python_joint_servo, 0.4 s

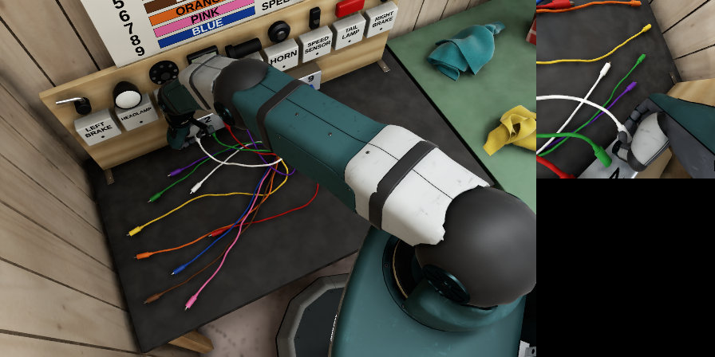R joints 23 94 45 28 -81, 629 -274 61, -14 -58 -80, 55 63 -56, 0, tips 20 36 107, 18 56 108, 6 45 63. Torso joints 935. Base. Camera 188 181 990, 21 -39 -90, -92 -39 -4
arm.servo_j([0.399, 1.645, 0.778, 0.485, -1.415])
arm.gripper.move(0.000)
arm.move_thumb(0.020, 0.036, 0.107)
arm.move_index(0.018, 0.056, 0.108)
arm.move_middle(0.006, 0.045, 0.063)
torso.move(0.935)
base.move(0.000, 0.000, 0.000)

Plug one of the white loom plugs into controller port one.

arm.servo_j([0.401, 1.642, 0.778, 0.483, -1.414])
arm.gripper.move(0.001)
arm.move_thumb(0.020, 0.033, 0.107)
arm.move_index(0.018, 0.059, 0.108)
